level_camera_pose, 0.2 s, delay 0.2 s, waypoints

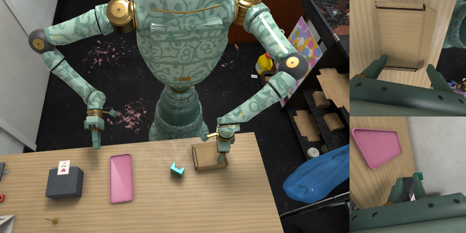R -327 933 385, 10 35 -93, 4 -94 -35, 24. L 201 977 394, 0 100 -6, 5 6 100, 94. Base. Camera 1046, 0 87 49, 100 0 0
R418733346510535407504406465024 L550744348500600494505506600094 B500500500

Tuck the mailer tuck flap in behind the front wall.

R393733348510528404503404473024 L545744345499600499493501600110
